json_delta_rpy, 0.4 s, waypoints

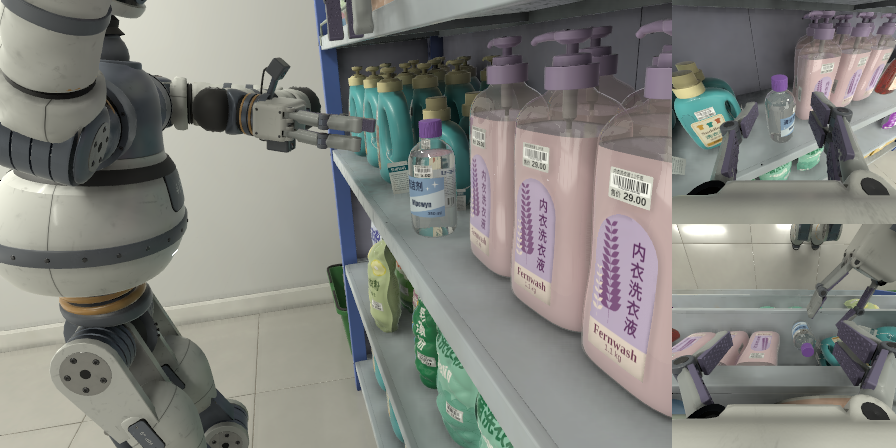R 359 -190 1129, 0 0 -100, 0 100 0, 120. L 367 -94 1009, 89 -42 -19, -43 -90 0, 66. Camera 260 -804 1111, 8 94 -32, 99 -12 -10

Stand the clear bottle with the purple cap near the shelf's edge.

{"done": true}
